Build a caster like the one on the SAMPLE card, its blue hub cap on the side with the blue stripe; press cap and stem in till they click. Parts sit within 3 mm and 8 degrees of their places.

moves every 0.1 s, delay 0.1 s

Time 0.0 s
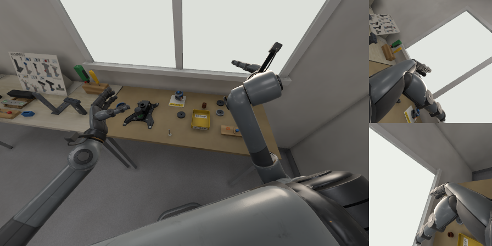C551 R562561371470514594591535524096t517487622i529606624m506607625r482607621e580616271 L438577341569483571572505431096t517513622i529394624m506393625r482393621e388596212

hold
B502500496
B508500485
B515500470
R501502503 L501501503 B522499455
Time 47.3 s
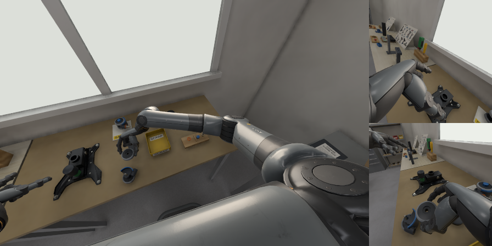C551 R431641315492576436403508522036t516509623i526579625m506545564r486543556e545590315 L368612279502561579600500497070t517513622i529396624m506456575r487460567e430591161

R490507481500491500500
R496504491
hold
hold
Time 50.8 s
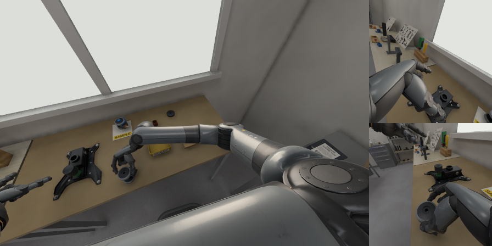C551 R430648297499575434401510513036t517509624i527579625m506545564r486543556e542595311 L368612279502561579600500497070t517513622i529396624m506456575r487460567e430591161

R500505500
R500504500
R500504500
R500505500
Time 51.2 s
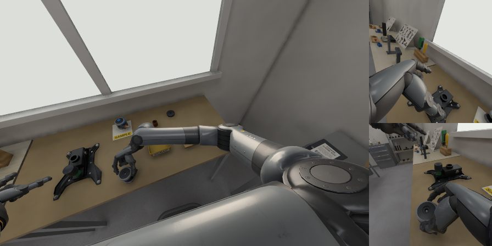C551 R430650297499575434401510513036t517509624i527579625m506545564r486543556e542596311 L368612279502561579600500497070t517513622i529396624m506456575r487460567e430591161

R500505500
R500504500
R500504500
hold
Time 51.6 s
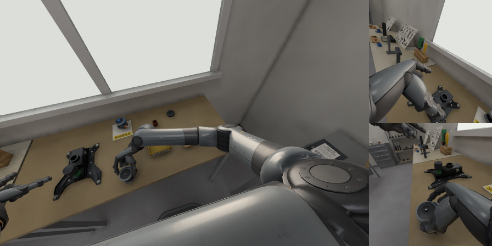C551 R430653297499575434401510513036t517509624i527579625m506545564r486543556e541596310 L368612279502561579600500497070t517513622i529396624m506456575r487460567e430591161

hold
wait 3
Rt501511500i499491500
Rt501502502i500500502m500500502r500499501
Rt500491501i501512502m500500506r500498504
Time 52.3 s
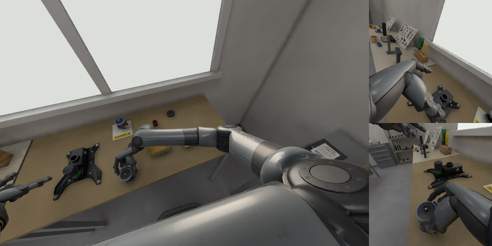C551 R430653297499575434401510513036t517509624i527580625m506545564r486543556e541597310 L368612279502561579600500497070t517513622i529396624m506456575r487460567e430591161

Rt500480499i502523499m500499508r500497507
Rt500481498i502520498m500499508r500498507
Rt500486497i501513497r500500506
Rm500500503r500500504
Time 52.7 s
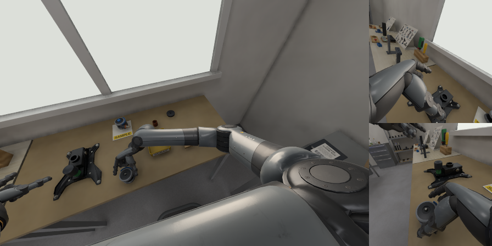C551 R430653297499575434401510513062t517493624i528600625m506544572r487540562e541597310 L368612279502561579600500497070t517513622i529396624m506456575r487460567e430591161

Ri500503499r500500503
hold
hold
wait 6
R500492506500501500500 L502501510499501501500t500490502i500503501
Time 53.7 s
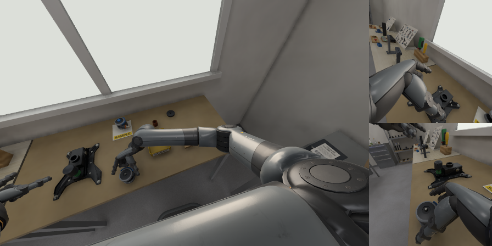C551 R430653297499575434401510513070t517488622i529605624m506544575r487540567e541597310 L368612279502561579600500497070t517513622i529396624m506456575r487460567e430591161

R503484514500503500500 L505502521t500485502i499508501
R513482522500509501500 L509503534498503501500t500483497i499511500
R526483525500515502500 L513504544497504502500t500486493i499510500
R538487524500518502500e556497501 L518504548496505502500t500487486
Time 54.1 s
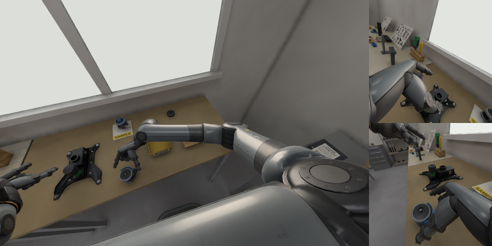C551 R434647304492576435403509522070t517487622i529605624m506544575r487540567e546595312 L371614290504563578600501494049t517497622i528407627m506456575r487460567e427597167

R543491521501518502500 L521504546496505502500t500488487i500506492
R536495515500514502500 L518504536496504502500t500490491i500510487
R525497510500510501500 L513503525497503502500t500491496i499511484
R519498508500509501500 L511503520498503501500t500497499i499510490
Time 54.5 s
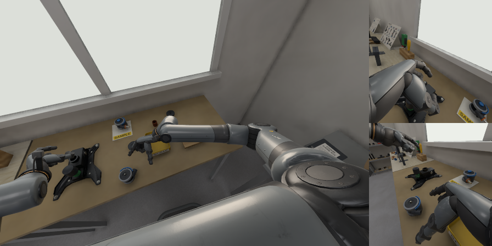C551 R449643312475575439411506544070t517487622i529605624m506544575r487540567e568594309 L378616308507567574599504487028t517482608i527418616m506456575r487460567e416606182

R519499508500508501500 L512503520498503501500t500498500i500506498e472491512
R519499507500507501500 L513502519499503501500t500497499i500500501r500500499e441461506
R515499506500506500500 L512502514499503500500t500499500i500502499r500501500e425435507
R512500505500505500500 L508504509498502500500t500502500i500503498r500501500e435431514
